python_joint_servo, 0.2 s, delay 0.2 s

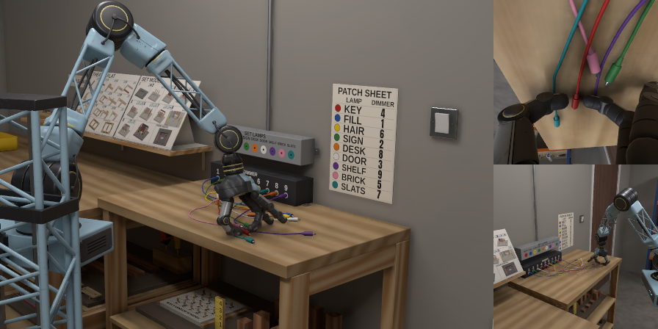R joints -6 33 -52 123 26 31 -30, 468 -377 5, -6 -24 -97, 86 -50 7, 22, tips 0 -24 157, 30 121 160, 0 22 160, -30 124 157. Torso joints 409. Base. Camera -1297 -1089 573, 91 37 -19, 38 -93 1
arm.servo_j([-0.112, 0.583, -0.911, 2.148, 0.447, 0.546, -0.532])
arm.gripper.move(0.022)
arm.move_thumb(0.000, -0.024, 0.157)
arm.move_index(0.030, 0.121, 0.160)
arm.move_middle(0.000, 0.022, 0.160)
arm.move_ring(-0.030, 0.124, 0.157)
torso.move(0.409)
base.move(0.000, 0.000, 0.000)

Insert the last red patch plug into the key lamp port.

arm.servo_j([-0.108, 0.585, -0.907, 2.149, 0.450, 0.538, -0.534])
arm.gripper.move(0.011)
arm.move_thumb(0.000, -0.020, 0.158)
arm.move_index(0.030, 0.125, 0.157)
arm.move_middle(0.000, 0.014, 0.159)
arm.move_ring(-0.030, 0.124, 0.158)
